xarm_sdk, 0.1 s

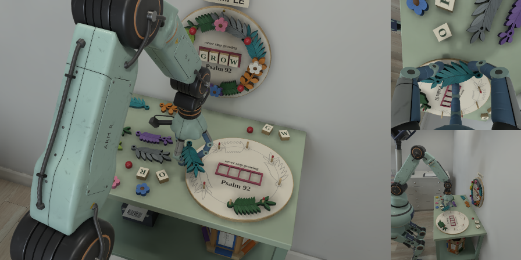R 410 -68 73, 1 0 -100, 98 -19 1, 52, tips 0 -34 146, 30 17 146, -29 16 146. Base. Camera -280 -272 812, 72 19 -67, 29 -96 4
arm.set_servo_cartesian([410.3, -67.6, 73.2, 179.5, -0.2, 78.8])
arm.set_gripper_position(314)
arm.move_thumb(0.0, -34.5, 145.9)
arm.move_index(30.2, 17.0, 145.8)
arm.move_middle(-29.2, 16.4, 145.9)
base.move(0.0, 0.0, 0.0)

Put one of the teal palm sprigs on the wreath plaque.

arm.set_servo_cartesian([394.9, -97.2, 66.2, 179.8, 0.2, 72.8])
arm.set_gripper_position(224)
arm.move_thumb(0.0, -28.1, 144.4)
arm.move_index(21.5, 12.2, 143.5)
arm.move_middle(-20.7, 11.7, 143.3)
base.move(-0.1, 0.1, 0.0)
